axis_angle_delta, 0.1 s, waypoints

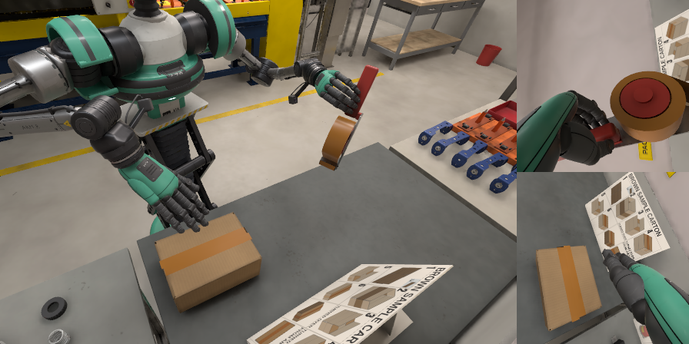R 405 -270 322, -19 -9 -98, 89 41 -21, 30, tips 55 104 74, 27 143 97, 5 153 102, -18 145 97, -40 123 85. L 554 233 422, 96 10 -27, -21 87 -44, 17, tips 14 -33 125, 21 -64 124, 4 -66 125, -12 -68 120, -28 -70 110. Base. Camera 787 -418 796, -45 55 -70, 73 68 7

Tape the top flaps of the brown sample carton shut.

right position: 0.0 0.0 0.1; rotation: 0.58 -0.80 0.16 0.5; thumb: -0.1 0.0 0.1; index: 0.0 -0.1 0.0; ring: 0.0 0.0 0.0; little: 0.0 -0.1 0.0
left position: -0.9 1.2 -9.5; rotation: -0.49 -0.26 0.83 13.9; gripper: 0.1; thumb: -0.1 -3.1 -1.4; index: -0.1 1.1 -0.4; middle: 0.1 0.8 -0.3; ring: 0.0 0.4 -0.1; little: 0.0 0.4 -0.1
base: 0.0 0.0 0.0
